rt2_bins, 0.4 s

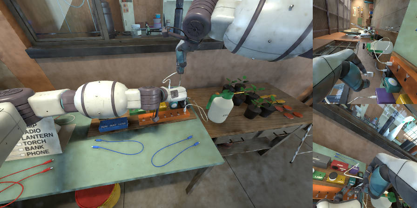R 766 -29 326, -1 0 -100, 100 5 -1, 0, tips 24 49 134, 28 65 136, 9 56 79. L 768 -29 186, 83 0 -56, -16 96 -24, 12, tips 21 -35 153, 23 -80 154, 9 -55 93. Base. Camera 232 11 577, 74 10 -66, 14 -99 0

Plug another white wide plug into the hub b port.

0 128 128 128 128 128 128 254 128 128 128 128 128 128 128 128 128 128 128 128 128 128 128 240 128 124 128 128 130 128 128 128 128 128 128 128
